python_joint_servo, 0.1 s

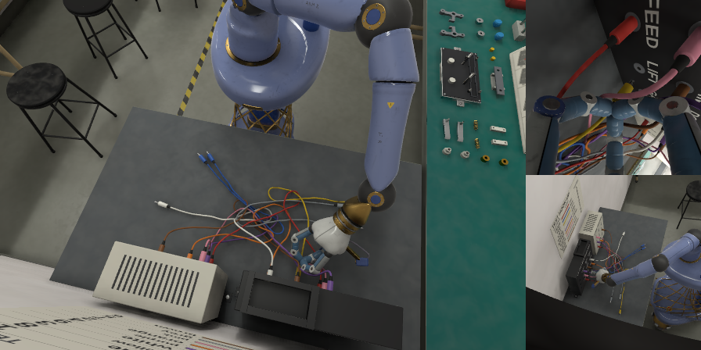R joints -64 69 -38 79 -18 35 120, 616 251 63, 57 -43 -70, 32 -66 67, 0, tips 0 -8 133, 5 3 131, -7 6 134. Torso joints 574. Base. Camera 727 165 809, -39 -7 -92, -22 98 2
arm.servo_j([-1.120, 1.198, -0.670, 1.378, -0.311, 0.619, 2.099])
arm.gripper.move(0.000)
arm.move_thumb(0.000, -0.008, 0.133)
arm.move_index(0.005, 0.003, 0.131)
arm.move_middle(-0.007, 0.006, 0.134)
torso.move(0.574)
base.move(0.000, 0.000, 0.000)

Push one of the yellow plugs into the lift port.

arm.servo_j([-1.093, 1.231, -0.666, 1.359, -0.308, 0.592, 2.098])
arm.move_thumb(0.000, 0.003, 0.125)
arm.move_index(-0.007, -0.004, 0.122)
arm.move_middle(0.007, -0.004, 0.122)
